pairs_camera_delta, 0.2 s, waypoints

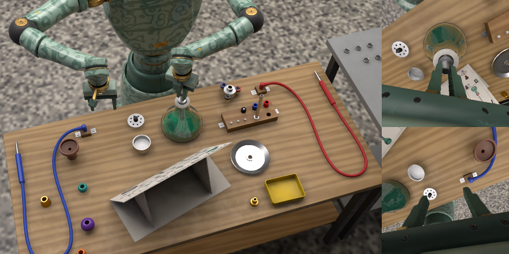R -311 -74 1787, -3 55 83, -100 6 -8, 68. L -33 -120 1869, -2 55 84, 91 35 -21, 14. Base. Camera 1719, 3 -55 -84

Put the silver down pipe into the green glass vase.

R: position x=+0 y=+0 z=+0 rotation rx=-0.1 ry=+0.1 rz=+0.0 | L: position x=+0 y=+9 z=+12 rotation rx=-0.1 ry=+0.0 rz=+0.0 grip=-13 | base forward=+0 left=+0 turn_left=+0.0
